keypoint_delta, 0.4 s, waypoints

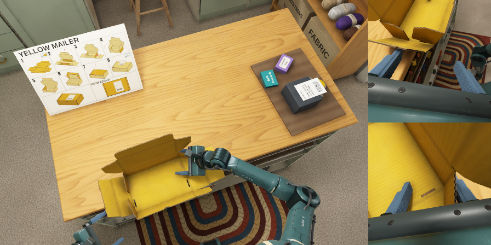R -21 1115 289, -71 70 11, -1 -17 99, 70. L -249 1057 45, 56 60 57, 49 32 -81, 98. Base. Camera 1139, 0 92 38, 100 0 0

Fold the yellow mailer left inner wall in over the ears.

R498518495507506507505505498 L542498512496498522496476512 B500500500
